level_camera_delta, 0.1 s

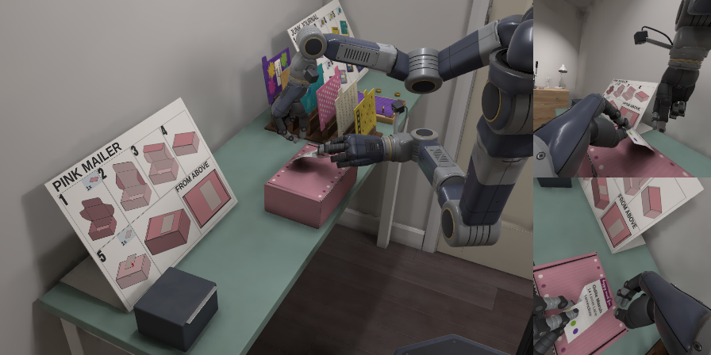R 76 665 1190, 38 93 -2, -92 37 -8, 6, tips 15 36 124, 24 57 125, 6 57 125, -10 40 66, -21 39 59. L 137 670 1121, -82 45 36, 57 53 63, 0, tips 14 -42 124, 24 -49 125, 8 -58 127, -10 -41 59, -22 -40 54. Base. Camera 815, 0 56 83, 100 1 0

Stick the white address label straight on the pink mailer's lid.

R500503498500500500501t500500500i500500500m500500500r500500500l500500500 L499502500t502497499i499503499m498506497r500501506l501501505 B500500500
